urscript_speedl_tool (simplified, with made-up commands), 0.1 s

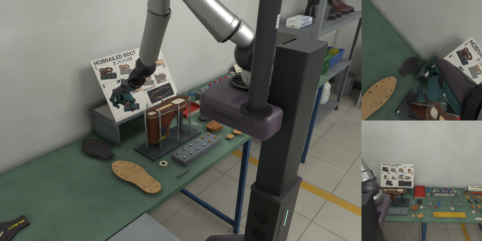R -237 580 1106, 0 100 1, -89 -1 46, 23, tips 16 21 106, 16 74 108, 6 44 74, -10 40 66, -21 39 60. Base. Camera 846, 0 49 87, 100 0 0

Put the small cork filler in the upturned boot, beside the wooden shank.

speedl(in_tool([-0.143, -0.189, 0.026, -0.02, -0.03, -0.38]), a=5)
rq_move(192)
set_thumb([0.000, 0.000, 0.000])
set_index([0.000, 0.000, 0.000])
set_middle([0.000, 0.000, 0.000])
set_ring([0.000, 0.000, 0.000])
set_little([0.000, 0.000, 0.000])
set_base([0.000, 0.000, 0.00])
